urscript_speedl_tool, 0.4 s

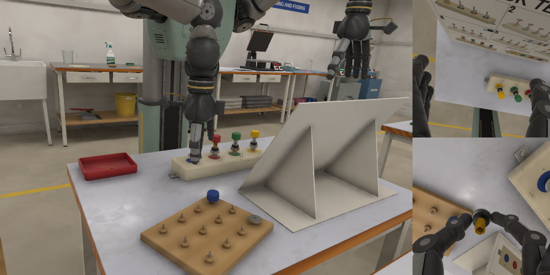R -5 248 650, 1 100 -1, 12 1 99, 23, tips 0 -21 146, 23 104 128, 0 20 146, -23 104 128. L 379 45 799, 0 100 0, -76 0 -65, 126, tips 0 76 145, 23 -74 147, 0 -74 147, -23 -74 147. Base. Camera 357, 2 30 95, 100 -7 0

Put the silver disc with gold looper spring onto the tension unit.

speedl(in_tool([0.051, 0.218, -0.047, 0.00, -0.01, 0.21]), a=5) # right
rq_move(237) # right
set_thumb([0.000, 0.000, 0.000]) # right
set_index([0.000, 0.000, 0.000]) # right
set_middle([0.000, 0.000, 0.000]) # right
set_ring([0.000, 0.000, 0.000]) # right
speedl(in_tool([0.000, 0.000, 0.000, 0.00, 0.00, 0.00]), a=5) # left
rq_move(0) # left
set_thumb([0.000, 0.000, 0.000]) # left
set_index([0.000, 0.000, 0.000]) # left
set_middle([0.000, 0.000, 0.000]) # left
set_ring([0.000, 0.000, 0.000]) # left
set_base([0.000, 0.000, 0.000])
